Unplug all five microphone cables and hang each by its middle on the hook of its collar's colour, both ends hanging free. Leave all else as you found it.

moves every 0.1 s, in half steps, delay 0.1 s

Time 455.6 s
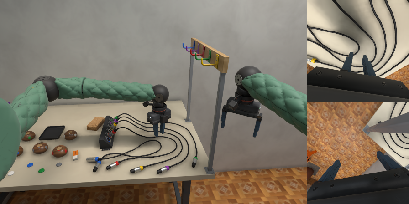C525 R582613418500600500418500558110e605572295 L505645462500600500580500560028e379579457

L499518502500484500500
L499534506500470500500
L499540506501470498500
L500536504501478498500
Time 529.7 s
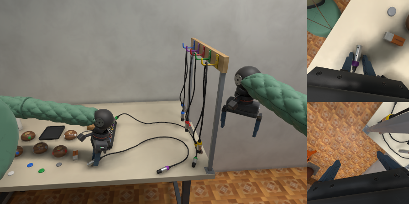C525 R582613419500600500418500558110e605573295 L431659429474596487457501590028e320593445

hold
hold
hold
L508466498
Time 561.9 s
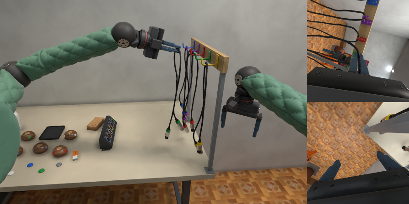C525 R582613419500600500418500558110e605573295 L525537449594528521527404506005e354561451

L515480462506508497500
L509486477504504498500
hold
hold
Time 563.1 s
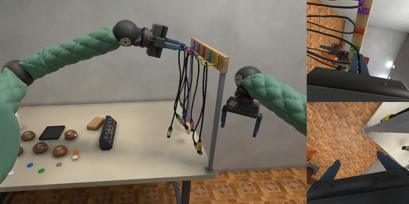C525 R582613419500600500418500558110e605573295 L528534443595526518526403502005e358560452

hold
hold
hold
hold
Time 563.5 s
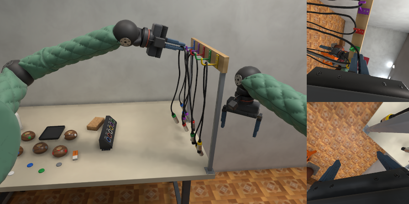C525 R582613419500600500418500558110e605573295 L528534443595526518526403502005e358560452

hold
hold
hold
hold
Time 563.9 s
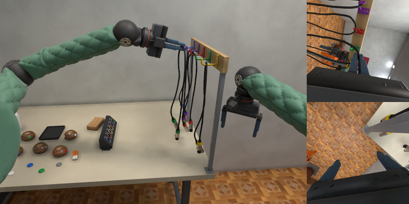C525 R582613419500600500418500558110e605573295 L528534443595526518526403502005e358560452

hold
hold
hold
hold
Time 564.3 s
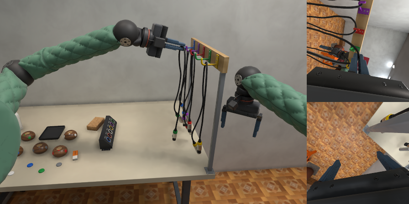C525 R582613419500600500418500558110e605573295 L528534443595526518526403502005e358560452

hold
hold
hold
hold
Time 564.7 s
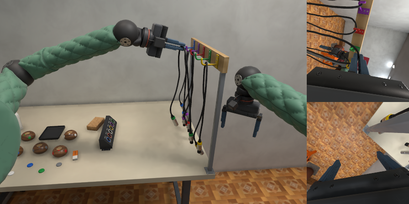C525 R582613419500600500418500558110e605573295 L528534443595526518526403502005e358560452

hold
hold
hold
hold
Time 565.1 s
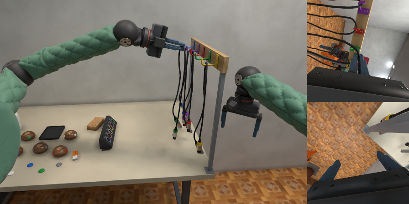C525 R582613419500600500418500558110e605573295 L528534443595526518526403502005e358560452

hold
hold
hold
hold
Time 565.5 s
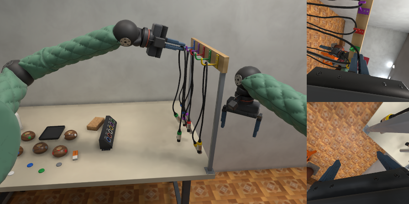C525 R582613419500600500418500558110e605573295 L528534443595526518526403502005e358560452

hold
hold
L511498502
L525498505
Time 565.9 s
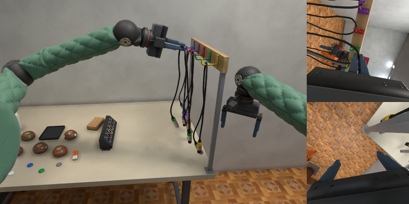C525 R582613419500600500418500558110e605573295 L528534443595526518526403502005e358560452

L533498508
L532496509
L530496508
L527496509e535500504
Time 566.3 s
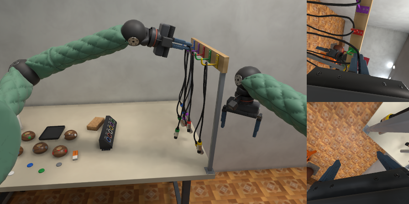C525 R582613419500600500418500558110e605573295 L535534446595526518526403502005e364560452

L527498509e533500503
L530500508
L529508510
L530516508
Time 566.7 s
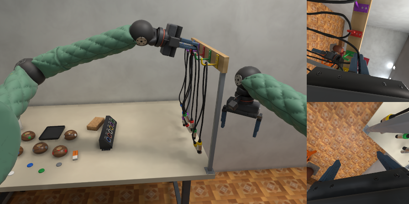C525 R582613419500600500418500558110e605573295 L541535448595526518526403502005e369559453

L525522508
L519526507
L511524502
L501518498500500500540
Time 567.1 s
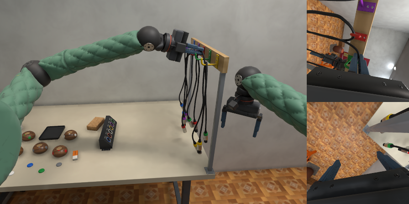C525 R582613419500600500418500558110e605573295 L547541451595526518526403502005e374561454

L498508496
hold
hold
hold
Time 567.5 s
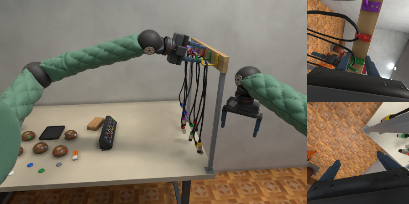C525 R582613419500600500418500558110e605573295 L548543450595526518526403502045e375563454

hold
hold
hold
L475496495
